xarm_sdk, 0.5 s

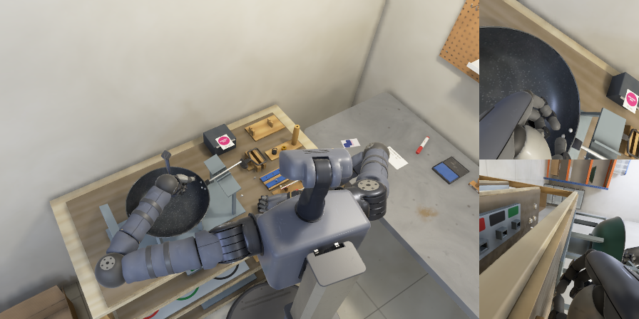R 413 -28 22, 76 43 -49, -44 89 9, 0, tips 18 36 106, 19 54 108, 6 44 68, -10 41 60, -21 40 55. L 454 248 257, 23 -81 -54, -53 -57 63, 4, tips 18 -33 106, 18 -61 107, 7 -43 74, -10 -40 66, -21 -39 60. Base. Camera -417 386 1478, 58 -22 -78, -33 -94 2
right.set_servo_cartesian([412.5, -27.7, 22.5, 169.8, 60.1, -162.5])
right.set_gripper_position(0)
right.move_thumb(17.5, 35.5, 105.9)
right.move_index(18.8, 53.9, 107.9)
right.move_middle(6.3, 44.0, 67.6)
right.move_ring(-9.8, 41.1, 60.5)
right.move_little(-21.4, 40.2, 54.7)
left.set_servo_cartesian([454.5, 247.9, 257.2, 130.6, -34.1, -9.6])
left.set_gripper_position(32)
left.move_thumb(17.8, -33.5, 106.2)
left.move_index(18.0, -60.8, 107.4)
left.move_middle(6.6, -43.2, 73.9)
left.move_ring(-9.6, -40.3, 65.5)
left.move_little(-21.4, -39.0, 59.6)
base.move(0.0, 0.0, 0.0)

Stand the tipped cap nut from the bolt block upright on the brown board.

right.set_servo_cartesian([413.1, -27.8, 18.6, 169.8, 60.1, -162.4])
right.set_gripper_position(5)
right.move_thumb(17.6, 37.7, 105.0)
right.move_index(18.9, 51.9, 106.8)
right.move_middle(6.2, 43.9, 67.5)
right.move_ring(-10.0, 40.6, 61.1)
right.move_little(-21.1, 39.4, 55.3)
left.set_servo_cartesian([454.2, 248.0, 256.8, 130.6, -34.1, -9.6])
left.set_gripper_position(34)
left.move_thumb(17.8, -33.3, 106.3)
left.move_index(17.7, -60.9, 107.5)
left.move_middle(6.6, -43.2, 73.2)
left.move_ring(-9.6, -40.5, 64.8)
left.move_little(-21.3, -39.0, 59.7)
base.move(0.0, -0.1, 0.0)
